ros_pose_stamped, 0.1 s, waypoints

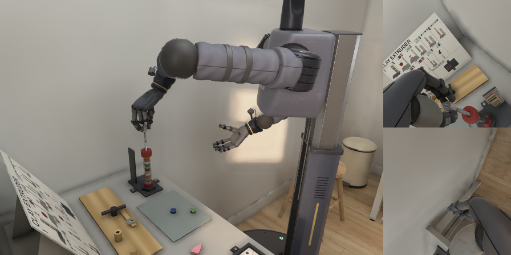R 272 -201 96, 94 32 11, 20 -25 -95, 96, tips 15 -12 123, 21 106 124, 4 106 125, -13 107 122, -28 104 102. L 533 115 260, 0 0 -100, -75 -66 0, 12, tips 15 -33 125, 24 -59 126, 7 -61 126, -10 -40 66, -22 -39 59. Base. Camera 279 1027 638, 9 -92 -38, -100 -10 0
right_pose: {position: {x: 0.2722, y: -0.2013, z: 0.0955}, orientation: {x: -0.592, y: 0.303, z: -0.522, w: 0.534}}
right_gripper: {position: 0.0960}
right_thumb: {thumb_x: 0.0150, thumb_y: -0.0120, thumb_z: 0.1231}
right_index: {index_x: 0.0211, index_y: 0.1057, index_z: 0.1242}
right_middle: {middle_x: 0.0040, middle_y: 0.1063, middle_z: 0.1253}
right_ring: {ring_x: -0.0125, ring_y: 0.1067, ring_z: 0.1216}
right_little: {little_x: -0.0281, little_y: 0.1044, little_z: 0.1022}
left_pose: {position: {x: 0.5326, y: 0.1152, z: 0.2601}, orientation: {x: 0.912, y: -0.411, z: 0.000, w: 0.002}}
left_gripper: {position: 0.0125}
left_thumb: {thumb_x: 0.0150, thumb_y: -0.0326, thumb_z: 0.1252}
left_index: {index_x: 0.0240, index_y: -0.0594, index_z: 0.1255}
left_middle: {middle_x: 0.0066, middle_y: -0.0606, middle_z: 0.1258}
left_ring: {ring_x: -0.0099, ring_y: -0.0402, ring_z: 0.0658}
left_little: {little_x: -0.0217, little_y: -0.0387, little_z: 0.0594}
base: {forward: 0.0000, left: 0.0000, turn_left: 0.000}

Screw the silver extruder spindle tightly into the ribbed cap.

right_pose: {position: {x: 0.2721, y: -0.2013, z: 0.0955}, orientation: {x: -0.592, y: 0.301, z: -0.523, w: 0.534}}
right_thumb: {thumb_x: 0.0149, thumb_y: -0.0120, thumb_z: 0.1231}
left_pose: {position: {x: 0.5327, y: 0.1160, z: 0.2600}, orientation: {x: 0.909, y: -0.416, z: 0.000, w: 0.002}}
left_gripper: {position: 0.0000}
left_thumb: {thumb_x: 0.0155, thumb_y: -0.0384, thumb_z: 0.1238}
left_index: {index_x: 0.0239, index_y: -0.0555, index_z: 0.1255}
left_middle: {middle_x: 0.0066, middle_y: -0.0573, middle_z: 0.1248}
left_ring: {ring_x: -0.0100, ring_y: -0.0398, ring_z: 0.0661}
left_little: {little_x: -0.0215, little_y: -0.0387, little_z: 0.0595}
base: {forward: 0.0003, left: 0.0000, turn_left: 0.000}
